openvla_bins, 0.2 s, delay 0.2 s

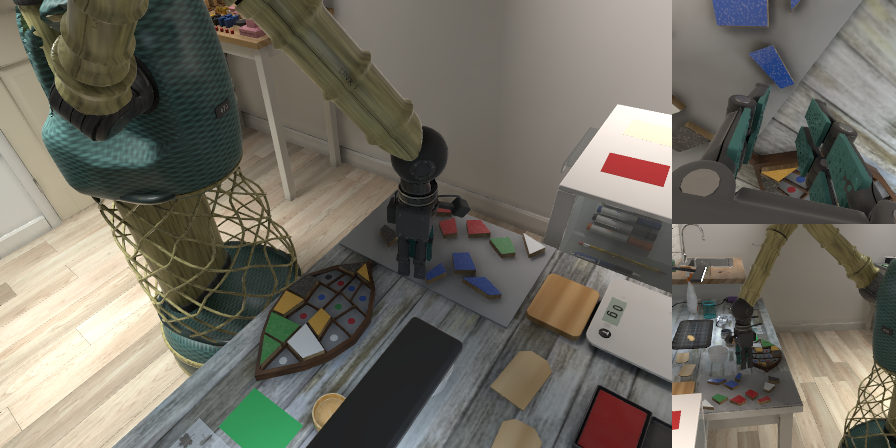R 148 67 824, 9 75 66, -36 64 -68, 38. Camera 668, -10 -75 -65

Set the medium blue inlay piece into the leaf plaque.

161 133 121 132 153 149 86
